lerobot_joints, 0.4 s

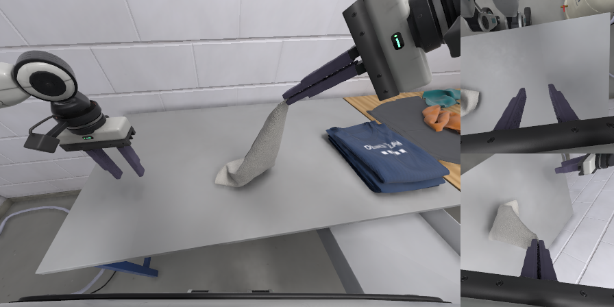R joints -44 118 73 120 -65 57 -83, 448 -127 1171, 43 54 -73, 44 58 69, 3. L joints 113 63 -108 116 100 -87 60, 399 286 969, 0 0 -100, -14 99 0, 50. Torso joints 359. Base. Head 0 48. Camera 149 0 1326, 67 0 -74, 0 -100 0
{"right_j1.pos": -44.3, "right_j2.pos": 118.1, "right_j3.pos": 73.3, "right_j4.pos": 120.4, "right_j5.pos": -65.1, "right_j6.pos": 57.2, "right_j7.pos": -83.0, "right_grip.pos": 2, "left_j1.pos": 112.7, "left_j2.pos": 63.0, "left_j3.pos": -108.4, "left_j4.pos": 116.5, "left_j5.pos": 100.0, "left_j6.pos": -87.4, "left_j7.pos": 59.7, "left_grip.pos": 39, "t1.pos": 358.9, "forward.pos": 0.0, "left.pos": 0.0, "turn_left.pos": 0.0, "pan.pos": 0.0, "tilt.pos": 48.0}

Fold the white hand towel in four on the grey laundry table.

{"right_j1.pos": -40.6, "right_j2.pos": 107.6, "right_j3.pos": 71.4, "right_j4.pos": 127.1, "right_j5.pos": -65.1, "right_j6.pos": 63.4, "right_j7.pos": -84.4, "right_grip.pos": 1, "left_j1.pos": 112.7, "left_j2.pos": 62.9, "left_j3.pos": -108.4, "left_j4.pos": 116.5, "left_j5.pos": 100.0, "left_j6.pos": -87.4, "left_j7.pos": 59.7, "left_grip.pos": 39, "t1.pos": 358.9, "forward.pos": 0.0, "left.pos": 0.1, "turn_left.pos": 0.0, "pan.pos": 0.0, "tilt.pos": 48.0}
